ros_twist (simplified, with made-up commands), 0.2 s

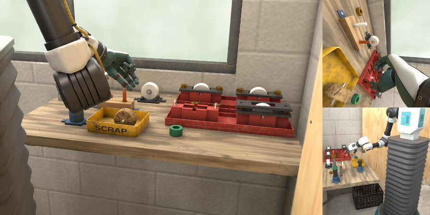R 296 -464 130, -33 -61 -72, 88 -48 1, 40, tips 15 19 125, 24 74 125, 6 74 125, -10 41 65, -21 40 57. Base. Camera -681 -267 406, 90 -28 -34, -29 -96 1

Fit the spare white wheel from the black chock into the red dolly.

twist: {linear: {x: 0.196, y: -0.108, z: 0.000}, angular: {x: 0.07, y: -0.03, z: 0.00}}
gripper: {position: 0.040}
thumb: {thumb_x: 0.000, thumb_y: 0.000, thumb_z: 0.000}
index: {index_x: 0.000, index_y: 0.000, index_z: 0.000}
middle: {middle_x: 0.000, middle_y: 0.000, middle_z: 0.000}
ring: {ring_x: 0.000, ring_y: 0.000, ring_z: 0.005}
little: {little_x: -0.004, little_y: 0.000, little_z: 0.005}
cmd_vel: {linear: {x: 0.000, y: 0.000}, angular: {z: 0.00}}
